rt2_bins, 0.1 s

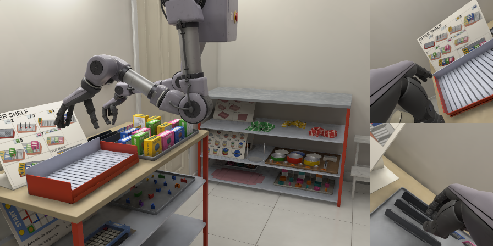R 575 -295 126, 0 0 -100, 99 -17 0, 13, tips 15 33 125, 22 61 125, 5 60 125, -11 40 67, -27 38 60. L 380 280 268, 0 0 -100, -100 0 0, 96, tips 15 12 123, 26 -105 124, 5 -106 125, -16 -106 122, -40 -102 103. Base. Camera -270 1279 558, 27 -93 -25, -96 -27 -1

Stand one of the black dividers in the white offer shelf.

0 127 128 120 128 128 128 221 128 128 128 128 128 128 128 128 128 128 128 128 128 128 128 128 128 128 128 128 128 0 128 128 128 128 128 128 128 128 128 128 128 128 128 128 128 128 128 128
